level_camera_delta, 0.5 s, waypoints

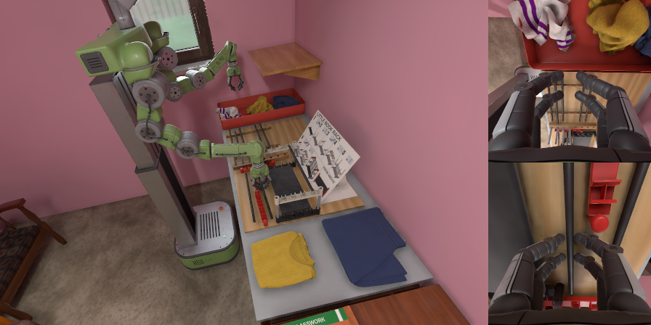R -26 924 859, 4 100 1, -98 4 -17, 13, tips 18 -15 147, 18 15 147, -18 14 147, -18 -14 147. L -140 660 1539, 0 100 0, 99 0 17, 18, tips 18 17 147, 18 -17 146, -18 -17 146, -18 17 146. Base. Camera 952, -9 66 75, 99 13 0

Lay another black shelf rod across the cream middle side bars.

R499506500500500500499t500500500i500500500m500500500r500501499 L499499500500500500501t500499500i500500500m500501500r500500500 B500500500
